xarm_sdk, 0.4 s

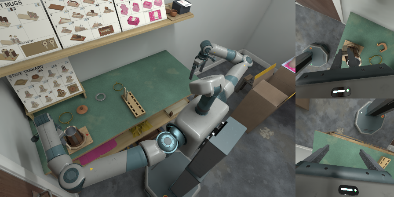R 336 -446 297, 0 0 -100, 0 100 0, 128. L 565 609 203, 0 -3 -100, 94 34 -1, 21. Base. Camera -87 574 1226, 42 -46 -78, -69 -72 6
right.set_servo_cartesian([336.0, -446.4, 297.0, -180.0, 0.0, -180.0])
right.set_gripper_position(850)
left.set_servo_cartesian([564.5, 609.1, 203.1, -179.3, 1.4, 109.9])
left.set_gripper_position(140)
base.move(0.0, 0.0, 0.0)

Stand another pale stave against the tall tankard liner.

right.set_servo_cartesian([336.5, -447.4, 296.2, -180.0, -0.1, -180.0])
left.set_servo_cartesian([610.5, 597.2, 175.4, -180.1, 0.4, 110.6])
left.set_gripper_position(1)
base.move(0.1, 0.0, 0.0)
